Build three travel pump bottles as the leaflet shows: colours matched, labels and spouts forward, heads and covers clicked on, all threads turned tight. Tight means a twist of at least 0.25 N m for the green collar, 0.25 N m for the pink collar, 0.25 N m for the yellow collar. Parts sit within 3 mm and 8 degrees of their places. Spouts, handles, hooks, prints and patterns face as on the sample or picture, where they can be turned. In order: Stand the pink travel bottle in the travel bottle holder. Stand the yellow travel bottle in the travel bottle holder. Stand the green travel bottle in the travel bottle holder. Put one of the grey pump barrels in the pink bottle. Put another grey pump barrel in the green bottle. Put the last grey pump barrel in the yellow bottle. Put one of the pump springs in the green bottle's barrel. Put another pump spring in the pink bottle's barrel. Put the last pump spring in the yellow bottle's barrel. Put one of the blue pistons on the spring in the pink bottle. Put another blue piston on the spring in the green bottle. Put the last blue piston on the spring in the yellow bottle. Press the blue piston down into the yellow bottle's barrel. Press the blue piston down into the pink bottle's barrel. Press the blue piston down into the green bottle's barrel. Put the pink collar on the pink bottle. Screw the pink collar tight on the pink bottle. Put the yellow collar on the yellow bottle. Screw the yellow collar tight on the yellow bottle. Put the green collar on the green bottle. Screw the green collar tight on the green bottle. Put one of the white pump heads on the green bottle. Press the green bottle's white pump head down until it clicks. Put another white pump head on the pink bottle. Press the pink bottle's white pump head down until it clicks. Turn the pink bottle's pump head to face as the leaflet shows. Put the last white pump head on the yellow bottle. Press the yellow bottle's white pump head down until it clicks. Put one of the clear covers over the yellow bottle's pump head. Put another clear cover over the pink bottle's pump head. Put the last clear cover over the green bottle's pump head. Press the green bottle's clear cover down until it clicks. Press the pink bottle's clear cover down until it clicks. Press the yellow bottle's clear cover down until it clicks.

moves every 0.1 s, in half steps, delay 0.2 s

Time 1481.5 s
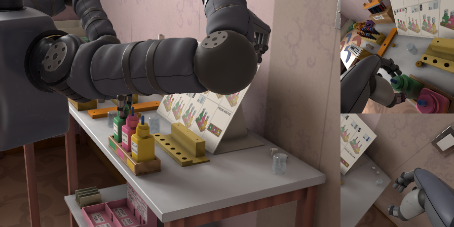C520 R540566523500600500578500562037t515521625i524573625m506573625r490540566l479539560e520543430 L467616584500600500488500401038t515480625i524427625m506427625r490460566l478461560e428538622

hold
hold
L500500500501500498500
hold
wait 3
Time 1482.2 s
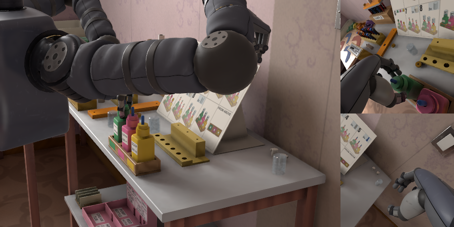C520 R540566523500600500578500562037t515521625i524573625m506573625r490540566l479539560e521543430 L467616584501600500488500401038t515480625i524427625m506427625r490460566l478461560e428538622

hold
L498500500500500502500
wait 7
L502500500498500499500
hold
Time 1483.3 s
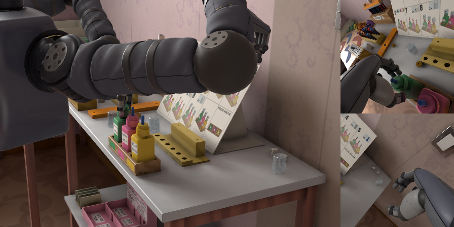C520 R540566523500600500578500562037t515521625i524573625m506573625r490540566l479539560e520543430 L467616584500600500488500401038t515480625i524427625m506427625r490460566l478461560e428538622

hold
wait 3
L498500500502500501500
hold
L498498500
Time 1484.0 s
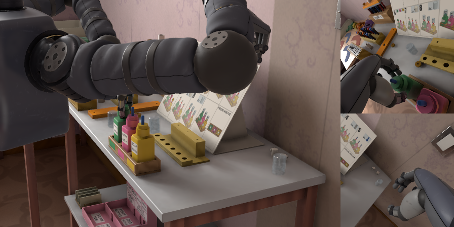C520 R540566523500600500578500562037t515521625i524573625m506573625r490540566l479539560e521543430 L467616584500600499488499401038t515480625i524427625m506427625r490460566l478461560e427538623

hold
hold
hold
hold
